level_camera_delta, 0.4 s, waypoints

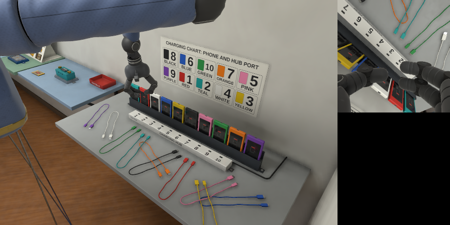R -123 575 1051, 11 98 16, -99 12 -1, 18, tips 0 -21 159, 15 19 160, -15 19 160. Base. Camera 1661, 0 54 84, 100 -1 0

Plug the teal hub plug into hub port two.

R492633489499529503500t500500500i500500500m500500500 B500500500
